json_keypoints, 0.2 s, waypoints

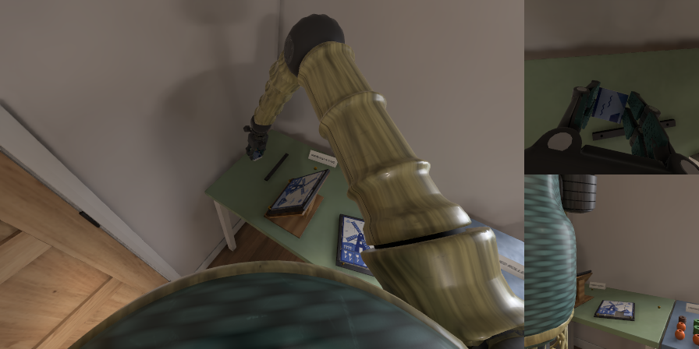R 913 -73 104, 23 11 -97, 43 -90 0, 49. Camera 127 -9 882, 63 -8 -77, -12 -99 0
{"arm": {"points": [885.2, -85.5, 220.0, 898.2, -41.5, 103.8, 928.1, -103.8, 104.2]}}

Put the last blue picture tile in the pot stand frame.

{"arm": {"points": [852.5, -110.1, 266.1, 863.0, -69.1, 149.5, 892.6, -125.0, 149.6]}}
